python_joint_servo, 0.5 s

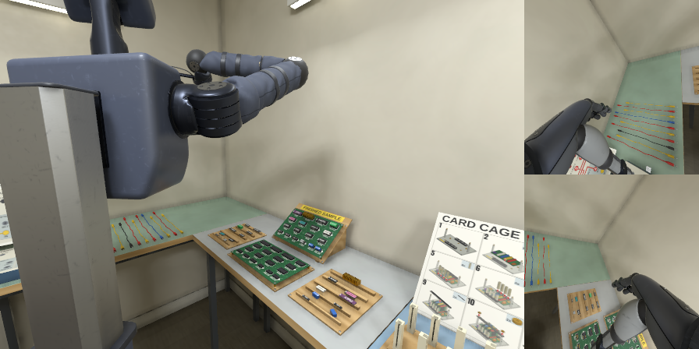R joints 116 34 -81 122 83 -97 87, 434 -69 536, 0 0 -100, 100 0 0, 96, tips 15 -12 123, 21 106 124, 4 106 125, -13 107 122, -28 104 102. L joints 35 63 2 121 66 -103 27, 459 382 467, 0 0 -100, -100 0 0, 96, tips 15 12 123, 21 -106 124, 4 -106 125, -13 -107 122, -28 -104 102. Torso joints 861. Base. Camera -453 -392 506, 98 12 -18, 13 -99 0
right.servo_j([2.022, 0.589, -1.420, 2.135, 1.456, -1.692, 1.527])
right.gripper.move(0.096)
right.move_thumb(0.015, -0.012, 0.123)
right.move_index(0.021, 0.106, 0.124)
right.move_middle(0.004, 0.106, 0.125)
right.move_ring(-0.013, 0.107, 0.122)
right.move_little(-0.028, 0.104, 0.102)
left.servo_j([0.604, 1.100, 0.036, 2.116, 1.157, -1.800, 0.479])
left.gripper.move(0.096)
left.move_thumb(0.015, 0.012, 0.123)
left.move_index(0.021, -0.106, 0.124)
left.move_middle(0.004, -0.106, 0.125)
left.move_ring(-0.013, -0.107, 0.122)
left.move_little(-0.028, -0.104, 0.102)
torso.move(0.861)
base.move(0.000, 0.000, 0.000)

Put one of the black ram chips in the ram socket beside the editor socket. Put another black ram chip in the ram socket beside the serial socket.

left.servo_j([0.612, 1.098, 0.029, 2.116, 1.154, -1.802, 0.481])
base.move(0.053, -0.008, -0.299)
